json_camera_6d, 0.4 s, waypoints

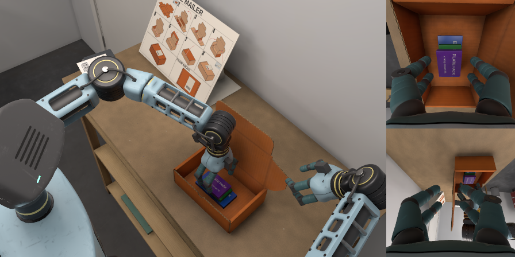R 266 130 938, -37 8 93, -77 54 -35, 36, tips 19 -26 131, 19 26 131, -19 26 131, -19 -26 131. L 66 139 1105, 1 63 77, 73 -53 43, 70, tips 19 43 131, 19 -43 131, -19 -43 131, -19 43 131. Base. Camera 1018, 0 -64 -77
{"right": {"position": [0.266, 0.130, 0.938], "rotation": [0.525, 0.840, 0.138, -0.767, 0.537, -0.352], "gripper": 0.036, "thumb": [0.019, -0.026, 0.131], "index": [0.019, 0.026, 0.131], "middle": [-0.019, 0.026, 0.131], "ring": [-0.019, -0.026, 0.131]}, "left": {"position": [0.066, 0.139, 1.105], "rotation": [-0.686, -0.558, 0.467, 0.728, -0.534, 0.430], "gripper": 0.070, "thumb": [0.019, 0.043, 0.131], "index": [0.019, -0.043, 0.131], "middle": [-0.019, -0.043, 0.131], "ring": [-0.019, 0.043, 0.131]}, "base": [0.000, 0.000, 0.000]}

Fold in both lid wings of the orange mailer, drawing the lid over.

{"right": {"position": [0.265, 0.130, 0.938], "rotation": [0.526, 0.840, 0.136, -0.767, 0.537, -0.351], "gripper": 0.036, "thumb": [0.019, -0.026, 0.130], "index": [0.019, 0.026, 0.131], "middle": [-0.019, 0.026, 0.131], "ring": [-0.019, -0.026, 0.131]}, "left": {"position": [0.007, 0.065, 1.109], "rotation": [-0.686, -0.559, 0.466, 0.728, -0.533, 0.432], "gripper": 0.070, "thumb": [0.019, 0.043, 0.131], "index": [0.019, -0.043, 0.131], "middle": [-0.019, -0.043, 0.131], "ring": [-0.019, 0.045, 0.131]}, "base": [0.000, 0.000, 0.000]}
